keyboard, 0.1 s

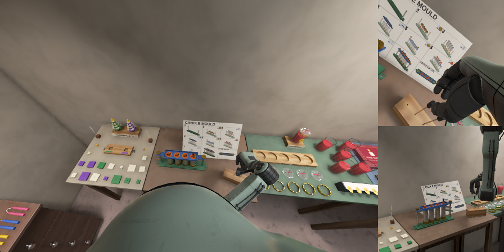R 306 779 322, 0 100 0, 9 0 100, 17, tips 19 38 149, 31 75 150, 8 74 150, -13 48 80. Base. Camera 998, 0 78 63, 100 0 0

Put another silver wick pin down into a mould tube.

> f6 s1 x1
